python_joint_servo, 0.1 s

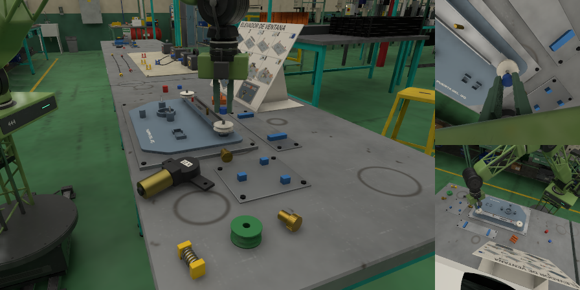R joints 20 49 70 0 61 -105, 978 -329 76, 0 0 -100, 100 -9 0, 18. Torso joints 561. Base. Camera 1014 -997 301, -7 90 -42, 100 7 -1
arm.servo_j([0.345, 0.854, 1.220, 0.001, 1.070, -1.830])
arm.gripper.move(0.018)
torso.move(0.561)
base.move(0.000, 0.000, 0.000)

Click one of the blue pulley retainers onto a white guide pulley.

arm.servo_j([0.345, 0.857, 1.224, 0.000, 1.061, -1.830])
arm.gripper.move(0.000)
